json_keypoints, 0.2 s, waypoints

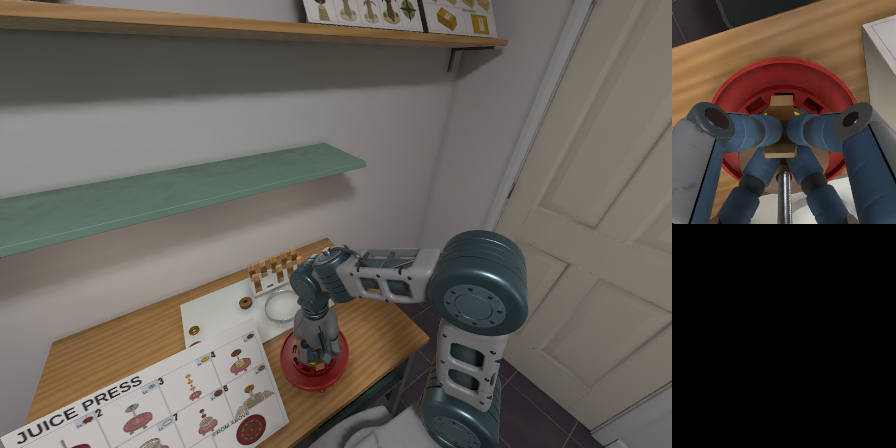R 324 -35 167, 0 0 -100, 88 47 0, 12, tips 0 -15 156, 16 0 157, 0 16 157, -18 0 156. Base. Camera 14 114 782, 69 -46 -55, -55 -83 0
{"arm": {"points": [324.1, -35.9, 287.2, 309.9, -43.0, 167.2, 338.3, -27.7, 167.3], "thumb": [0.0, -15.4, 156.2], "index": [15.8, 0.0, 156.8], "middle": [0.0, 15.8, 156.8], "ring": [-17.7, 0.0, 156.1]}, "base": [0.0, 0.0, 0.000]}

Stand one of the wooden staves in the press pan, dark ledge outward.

{"arm": {"points": [325.0, -33.0, 285.2, 316.3, -38.4, 165.2, 334.1, -29.4, 165.1], "thumb": [0.0, -3.5, 149.8], "index": [-3.6, 0.0, 145.6], "middle": [0.0, -3.5, 145.6], "ring": [1.1, 0.0, 145.9]}, "base": [0.1, 0.0, 0.000]}
